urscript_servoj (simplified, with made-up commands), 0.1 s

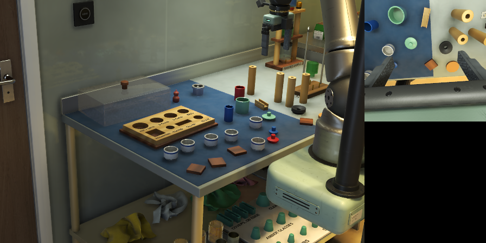R joints 33 28 0 88 0 64 -33, 501 -299 230, 0 0 -100, 0 -100 0, 108. Torso joints 474. Camera -627 1219 738, 66 -64 -39, -68 -73 3
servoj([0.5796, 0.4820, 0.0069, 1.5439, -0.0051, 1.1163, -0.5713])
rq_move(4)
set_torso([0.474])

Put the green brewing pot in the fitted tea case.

servoj([0.5167, 0.5251, 0.0158, 1.5685, -0.0107, 1.0488, -0.4977])
rq_move(97)
